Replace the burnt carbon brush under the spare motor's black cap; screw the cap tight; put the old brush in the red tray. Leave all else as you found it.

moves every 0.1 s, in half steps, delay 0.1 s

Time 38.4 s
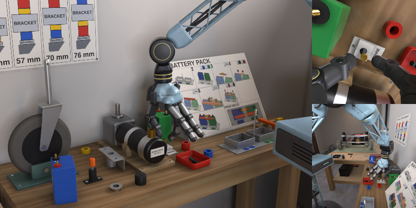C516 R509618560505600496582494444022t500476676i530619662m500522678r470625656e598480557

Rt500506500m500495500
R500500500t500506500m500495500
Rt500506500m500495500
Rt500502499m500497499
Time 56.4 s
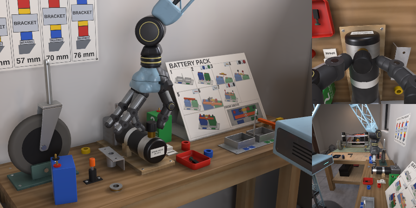C516 R497598530500600500418500443039t500468676i530622659m500530678r470622659e580449517

R501500498500404500500
R502500501500404500500
R502500501500404500500
R502500501500404500500
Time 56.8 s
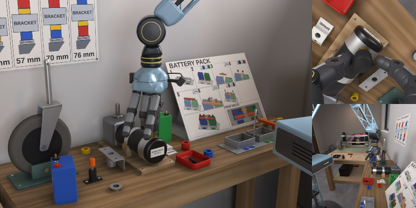C516 R497598530500600500477500403039t500468676i530622659m500530678r470622659e585453526

R500500500500404500500e524532548
R501500498500406500500
R500500500500406500500
R500500500500408500500
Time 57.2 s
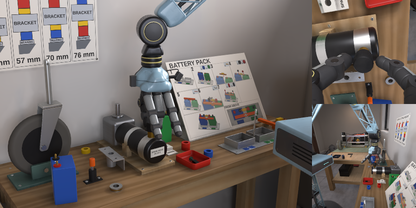C516 R498598530500600500547500412039t500468676i530622659m500530678r470622659e590459536

R502502501500408500500
R501502503500412500500t500503500i500503497m500498500r500502498
R500500500500424500500t500505500m500495500
R500500500500444500500t500505500
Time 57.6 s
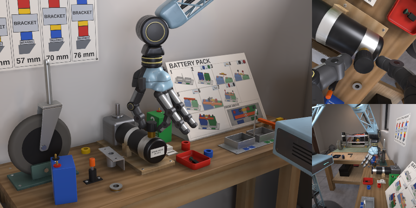C516 R498598530500600500592500462038t500468676i530622659m500530678r470622659e594466544

R500500500500472500500t500505500i500503497m500495500r500503497
R502500501500492500500t500505500m500499500
Rt500505499i500503497m500492498r500503497
Rt500513495i500499500m500479492r500499500
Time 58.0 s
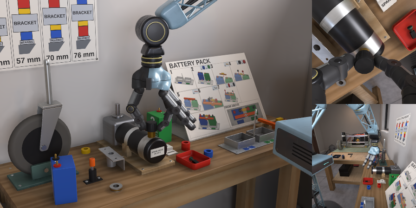C516 R498598530500600500599500488029t500473676i530621660m500526678r470621660e595469547

R500500500500508500500t500520492i500496503m500468486r500496503
R500500500500530500500i500494505m500470487r500494505
R500498500500554500500t500520492i500495504m500470487r500495504
R501498498500576500500i500496502r500496503e487474473
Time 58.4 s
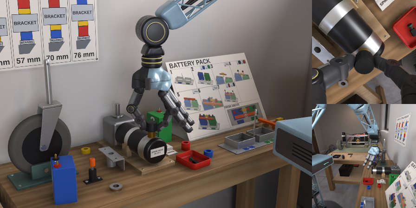C516 R498598530500600500598500478025t500475675i530613667m500523677r470613666e594468546

R501498498500588500500i500497502
R501498498500592500500i500497502r500497502
R499498497500592500500i500494504m500471488
R499498497500594500500i500496503
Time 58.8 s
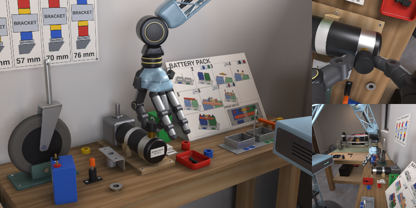C516 R498598530500600500560500420025t500475675i530609670m500523677r470609670e590460537

R499498497500596500500
R499498497500596500500t500519493i500501499r500499501
R499498497500596500500i500502498
R499498497500596500500i500502499r500499500
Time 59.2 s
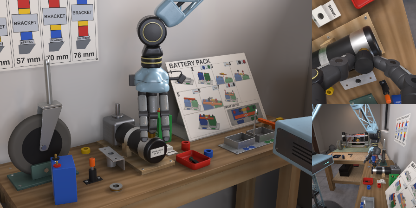C516 R498598530500600500502500400025t500475675i530605672m500523677r470609670e586455530

R498498499500598500500i500497501
R498498499500598500500
R498498499500598500500t500519493i500497502m500473489
R496498499500600500500i500495502
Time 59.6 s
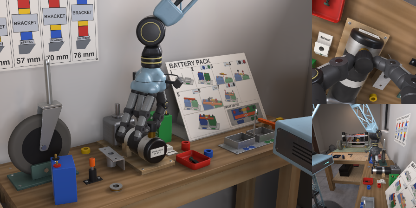C516 R498598530500600500435500424025t500475676i530603673m500523677r470602674e582451520

R496498499500602500500
R496498499502602501500i500498501
R498500499502600501500t500519493i500496502m500474490
R498498499500600500500
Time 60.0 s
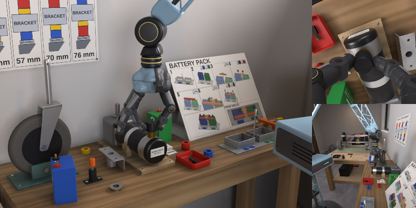C516 R498598530500600500401500490025t500474676i530599674m500523677r470602674e577447511

R497498501500602500500t500518493i500497501m500475490
R497500501500602500500i500498500
R498500499500602500500i500499500m500476490e483496466
R498500499500602500500t500517494
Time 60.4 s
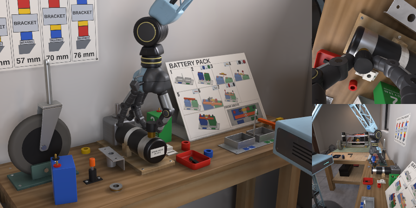C516 R498598531500600500421501561025t500474676i530595676m500522678r470602674e572446502

R498500499502602501500
R498500499502600501500
R500500500500600500500
R500500500500602500500
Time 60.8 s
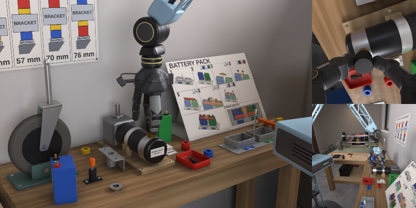C516 R498598531500600500485500599025t500474676i530595676m500523678r470602674e568445494

R500500500500602500500
R500500500500602500500
R500500500500602500500
R498500499500600500500
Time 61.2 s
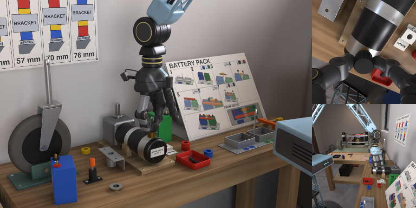C516 R498598531500600500565500576025t500474676i530595676m500523678r470601674e563445484

R500500500500600500500
R500500500500602500500
R500500500501600498500t500513495m500482493r500505497
R500500500501584498500t500504499m500494498r500502499
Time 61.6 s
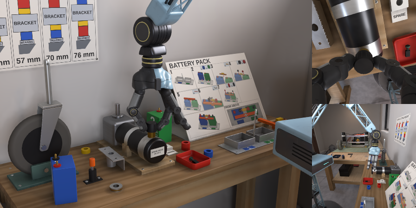C516 R498598530500600500599500510025t500474676i530595676m500523678r470602674e558447475

R500500500500564500500t500499500m500499500r500501500
R500500500500534500500m500499500r500499500
R500500500500510500500t500499500m500500499
R500500500t500499500m500500499r500498502
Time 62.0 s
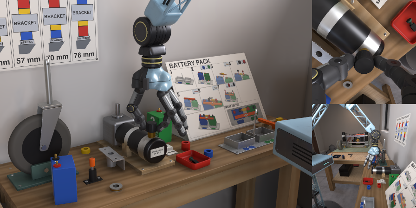C516 R498598530500600500596500472029t500473676i530595676m500525678r470602674e556447472

R502500501500500500500t500497500i500505497m500502500r500501500
Rt500494500i500513493m500505500r500509495
R500500500i500517491r500514491
R500500500500484500500t500498500i500520487m500503500r500517487
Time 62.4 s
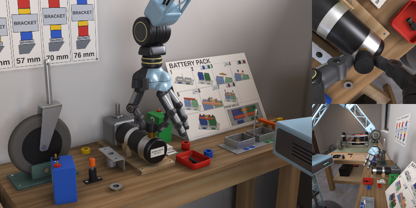C516 R498598530500600500596500471034t500470676i530600673m500527678r470604673e556448472

R500500500500462500500i500516489r500512491
R502500501500436500500i500511491r500509493
R502498501500412500500i500506495r500509492
R500498500500400500500i500503497r500505495
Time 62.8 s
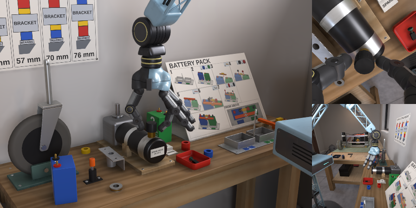C516 R498599531500600500600500498039t500468676i530621660m500530678r470619662e557447475

R500500500500400500500r500504497
R500500500499400502500
R500500500499398502500
R499498502500398500500i500501500
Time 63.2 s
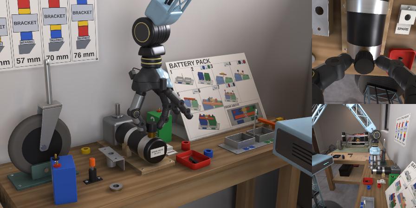C516 R498599531500600500568500574039t500468676i530624657m500530678r470625657e563445485

R500500500500400500500e523498545
R500500500500400500500
R502500501500398500500
R500500500498398499500
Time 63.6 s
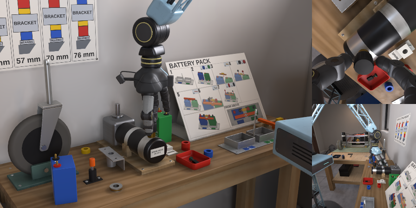C516 R497598531500600501498499600039t500468676i530625657m500530678r470625657e568445494

R500500500498400499500
R500498500500400500500
R499498497500400500500
R500500500500400500500
